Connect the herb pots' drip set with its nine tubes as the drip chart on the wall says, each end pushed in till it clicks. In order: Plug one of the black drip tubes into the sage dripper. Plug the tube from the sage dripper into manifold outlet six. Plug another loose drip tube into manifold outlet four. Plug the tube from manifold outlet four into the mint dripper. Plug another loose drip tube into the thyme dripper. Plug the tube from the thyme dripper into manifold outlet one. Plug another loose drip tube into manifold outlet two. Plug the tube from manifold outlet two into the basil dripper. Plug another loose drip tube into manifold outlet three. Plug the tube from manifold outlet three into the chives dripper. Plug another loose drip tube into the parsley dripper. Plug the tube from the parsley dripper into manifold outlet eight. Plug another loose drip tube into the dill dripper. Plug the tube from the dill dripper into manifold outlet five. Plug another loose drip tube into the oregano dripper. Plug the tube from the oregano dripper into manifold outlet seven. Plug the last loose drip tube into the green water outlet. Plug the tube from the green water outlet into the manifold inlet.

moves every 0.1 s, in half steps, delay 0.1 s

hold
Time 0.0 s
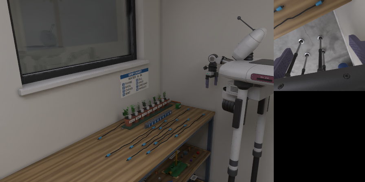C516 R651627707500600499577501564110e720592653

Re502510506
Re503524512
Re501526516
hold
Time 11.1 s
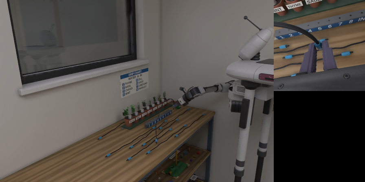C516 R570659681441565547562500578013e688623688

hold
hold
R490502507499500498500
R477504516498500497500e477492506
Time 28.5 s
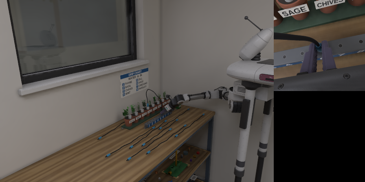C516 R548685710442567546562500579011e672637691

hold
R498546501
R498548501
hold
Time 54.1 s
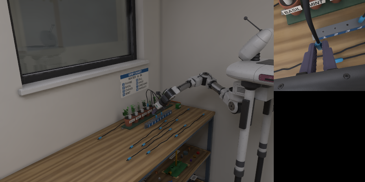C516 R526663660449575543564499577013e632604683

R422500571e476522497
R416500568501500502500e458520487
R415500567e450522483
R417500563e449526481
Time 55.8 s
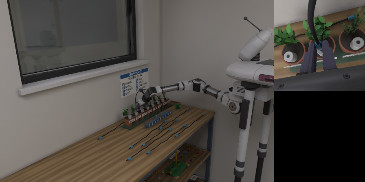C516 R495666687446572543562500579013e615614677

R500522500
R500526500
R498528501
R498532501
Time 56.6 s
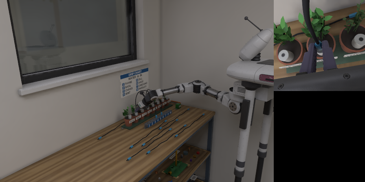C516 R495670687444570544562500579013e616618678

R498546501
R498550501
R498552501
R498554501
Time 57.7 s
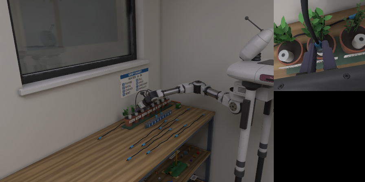C516 R495670687443569545562500579013e616619678

R498514501
R498504501
hold
R498502501
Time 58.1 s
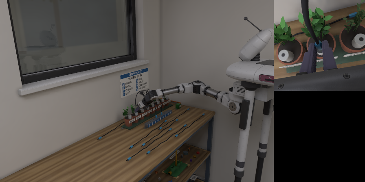C516 R495670687445571543562500579013e616618678

hold
hold
R498498501
R498494501
hold
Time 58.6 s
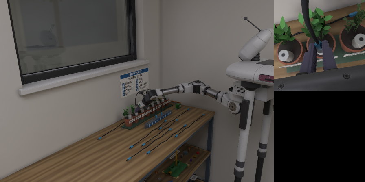C516 R495670687445572543562500579013e616618678

hold
R500500500
hold
hold
hold
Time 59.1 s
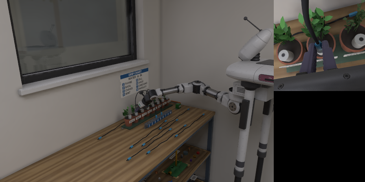C516 R495670687446572543562500579013e615618678

R500500500500500500513
hold
hold
hold
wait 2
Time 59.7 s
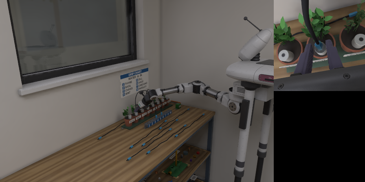C516 R495670687446572543562500579026e615618678

R503498498
R512492489
R529488478
R549484462e536478517
R568484447500500500503e548472521
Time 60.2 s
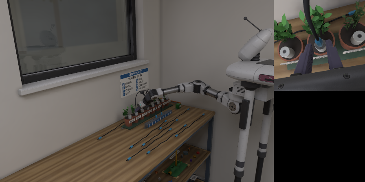C516 R497669685446572543562500579026e618617679

R584484434e556472523
R594490428499498498500e557472520
R595494429497496495500e555474518
R590496437494492492500e557478517
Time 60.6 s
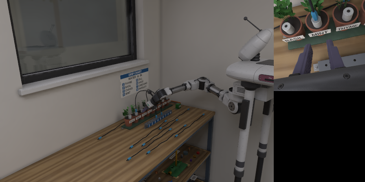C516 R516665671445572542561500579029e631610684

R582498453490484485500e559482516
R573502468487474477500
R562500485484466470500
R555500497481460465500
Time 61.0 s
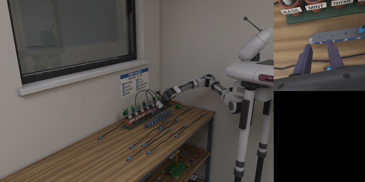C516 R530664663448579533552499585029e640608686

R548500504482458462500
R544500509485456460500
R542500516489456459500
R539500522492456460500e485496496
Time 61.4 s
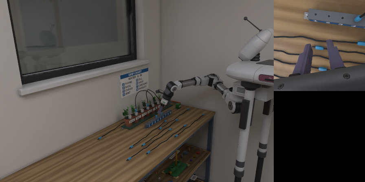C516 R542664664467594508522499598029e646608688

R536502529497458459500e473490492
R532502537501458458500e462492489
R528504539503456457500e455494487
R524510539506456458500e448496484
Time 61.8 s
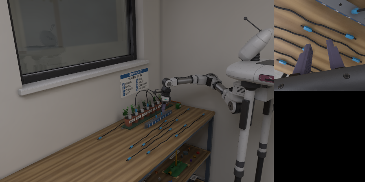C516 R548664669490600500496499600029e642607687

R516516538509458460500e441494480
R506524534512458461500e436498476
R499532532515458461500
R495538532519456463500
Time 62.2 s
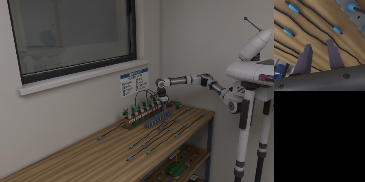C516 R551668677518598506466500594029e631606683

R496540529523456466500
R497542528525458466500
R501544526527458468500e451508473
R503544522526460471500e463506477
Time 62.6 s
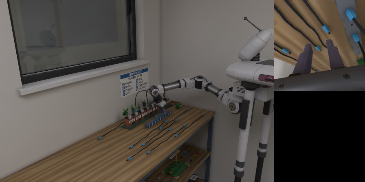C516 R551676683537589528439500579029e618609677

R507540517525464476500e474504483
R508534512522470483500
R506524508517478489500
R502514503510486493500
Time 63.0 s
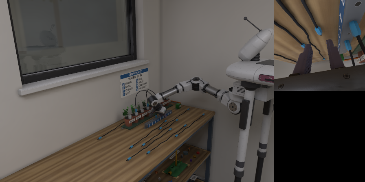C516 R552684686541575552421500561029e612610674

R501506502505494497500
hold
hold
R503508505
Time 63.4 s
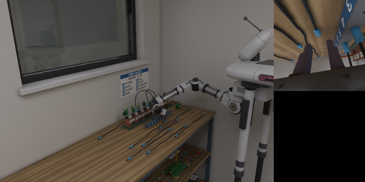C516 R552686687540571558417500556029e611611673

R508518509
R514534517
R517540522
R516540521
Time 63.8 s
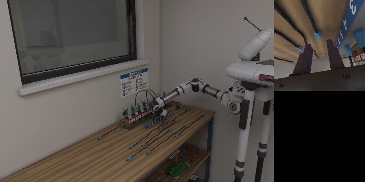C516 R554689689540571558417500556029e612612674

R511532517
R507520510e501504502
R504512507
hold
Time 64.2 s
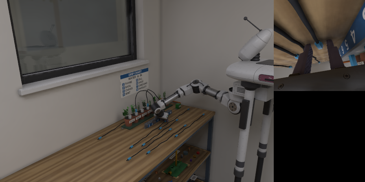C516 R556696692540571558417500556029e613615676

hold
R500506500500500500471
hold
hold
hold
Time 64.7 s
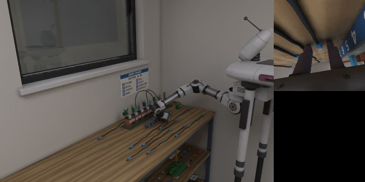C516 R556696692540570559417500556027e613615676

hold
hold
R499502503
R499488503
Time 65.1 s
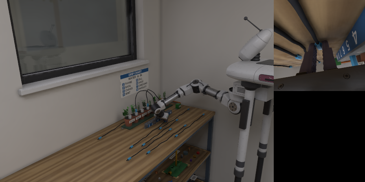C516 R557696692540570558417500556013e613615676

R499470503
R500456500
R502456499
R499472498
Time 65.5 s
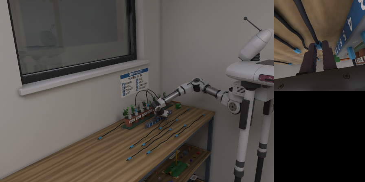C516 R557690692539571558417500556013e614613676

hold
R500500500
hold
hold
R500496500497504502500
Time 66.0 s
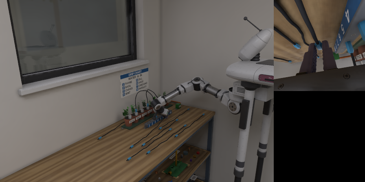C516 R557687692540571558417500556013e615611676

R499490498492510506500
R499482496486518512500
R500476493479526516500e524488511
R500470493475534524500
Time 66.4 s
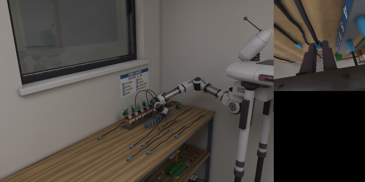C516 R556685692540577550423500563013e618610677

R499464491473540528500
R501462490473544532500
R501462490475544534500
R502464489478544536500
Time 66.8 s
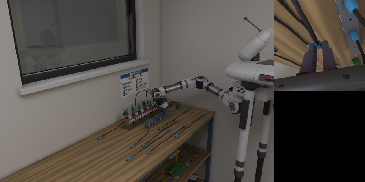C516 R556678690534591524444499583013e627609682

R501464487481542537500e566492523
R502466484484542537500e572490522
R501466483487544538500e574496520
R502472477491544540500e581502520
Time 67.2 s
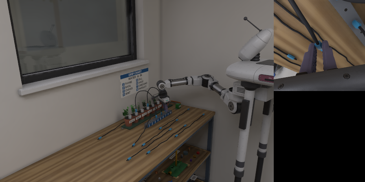C516 R556671688516598506467499595013e637608686

R501474473493542540500e583500517
R498476472496542541500e580498512
R493480476499542542500e572500507
R486486478503544541500e563498504
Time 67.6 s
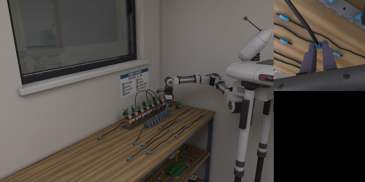C516 R556665682485599501502499600013e657607689

R479490480506544542500
R472494483508542540500
R467500486512542540500
R463502488516542538500
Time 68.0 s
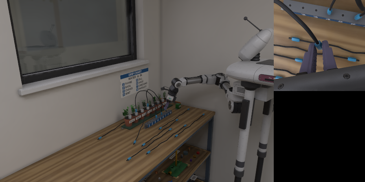C516 R553663678463592512528499596013e663607689

R461500492516540535500
R455500501516534530500
R448500516513528523500e448506498
R436500533510520515500e443508497
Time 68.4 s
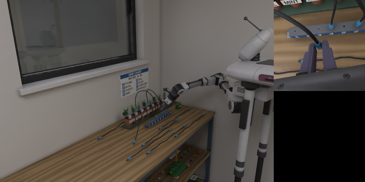C516 R545663677448578534554499584013e659607689

R426498547506512508500e442510496
R421502558e443514494
R420500563501502502500e442516493
R419500566501500502500e441520491
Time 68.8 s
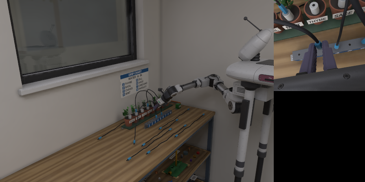C516 R528664687447573543562499579013e644610688

R419500566e439520488
R426500559e442516486
R437500549
R455500537
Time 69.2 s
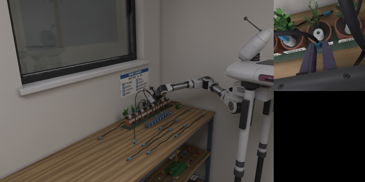C516 R514664698447573543562499579013e635613686

R471500524
R486498512
hold
hold
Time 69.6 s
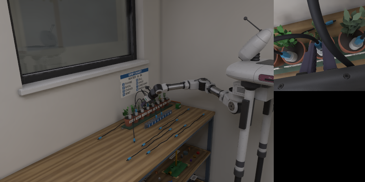C516 R507664704446573543562499579013e629615684

hold
hold
hold
hold
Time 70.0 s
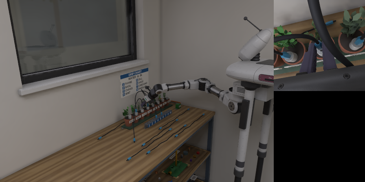C516 R507664704446573543562499579013e629615684

R500502500
R499508503499500503500
R499516503
R501522502
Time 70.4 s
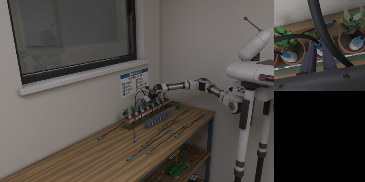C516 R507665704446572543562500579013e629616684

R500522500
R500522500
R499526503
R499530503
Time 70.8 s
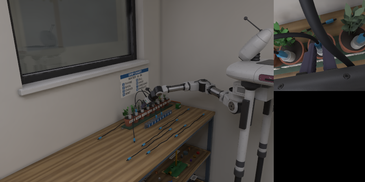C516 R507668703445572543562500579013e629618685

R499530503
R498538504
R498542504
R498542504
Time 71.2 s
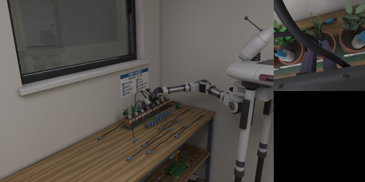C516 R507670703444570544562500579013e630620685

R498542504
R498546504
R498548504
R498550504
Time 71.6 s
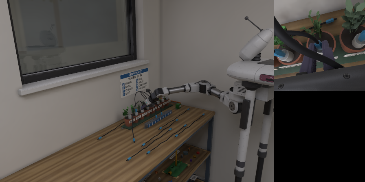C516 R507670703443569544562500579013e630621685

R498552504
hold
R498554504
hold
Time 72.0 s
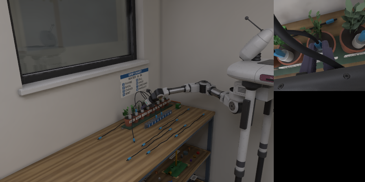C516 R507670703443569545562500579013e630621685

hold
hold
hold
R498538504
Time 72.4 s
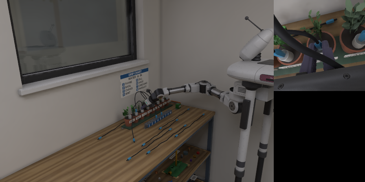C516 R507670703442569545562500579013e630621685

R498524504
R498512504
R499504503
R499502503
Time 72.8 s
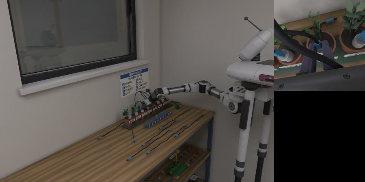C516 R507670703444570544562500579013e630621685

hold
hold
R499496503
R499492503
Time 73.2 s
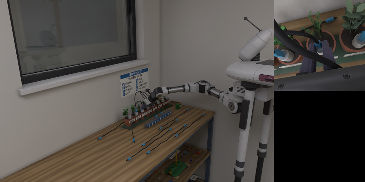C516 R507670703445572543562500579013e630621685

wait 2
R500498500
hold
R500498500500500500500
hold
R500500500
hold
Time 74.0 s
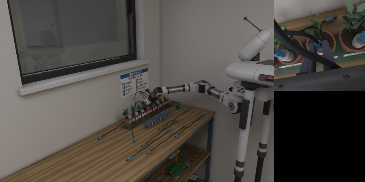C516 R507670703445572543562500579013e629620685

hold
hold
R500500500500500500513
hold
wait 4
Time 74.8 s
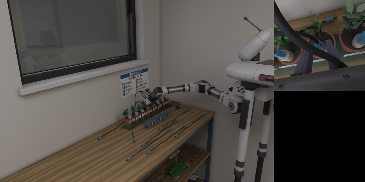C516 R507670703445572543562500579026e629620685

R503500498
R512494492
R525486483500500500504
R544482468
R562484452500500500506e553478515
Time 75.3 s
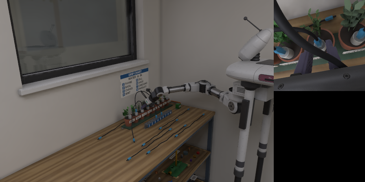C516 R510669702446572543562500579026e632620686

R580486437e563476515
R590488426e569474514
R593492419498502497500e559476509
R586496413494506492500e538476503
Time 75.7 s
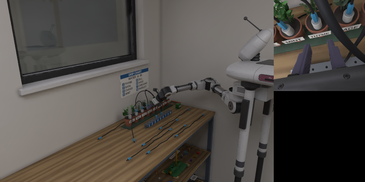C516 R525665690445572543562500579032e644615689

R572498406488514486500e505474497
R550500402482520481500e469474489
R517500395473526475500e426480480
R489502394468532471500e391488467
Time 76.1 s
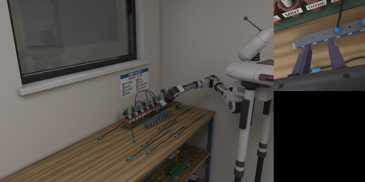C516 R540664670457580541569500572032e642609687

R461500394463536470500e372500456
R444500398461536471500e371512447
R432500401459536475500e375522439
R426500403458536477500e386528434
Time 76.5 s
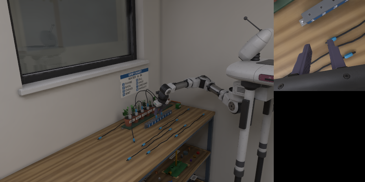C516 R532664649484595526585500553032e617611677

R424500404456534481500e400530432
R425502406456534484500e410530430
R424502409455534487500
R425504416455536489500
